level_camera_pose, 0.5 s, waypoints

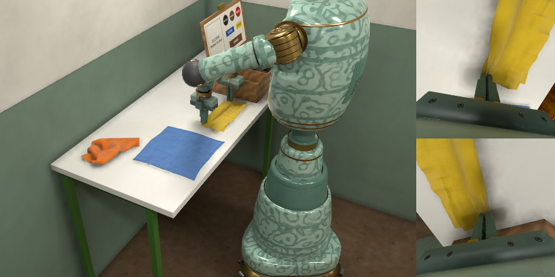R 99 1050 1836, 0 100 0, -84 0 54, 4. L -21 1050 1649, -1 100 0, 85 1 -53, 2. Base. Camera 1075, 0 57 82, 100 0 0
R525762709500600500416500554004 L495763662499600500585501447002 B500500500

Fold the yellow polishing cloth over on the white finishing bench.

R525764709500600500416500554006 L495764662500600500585501447000
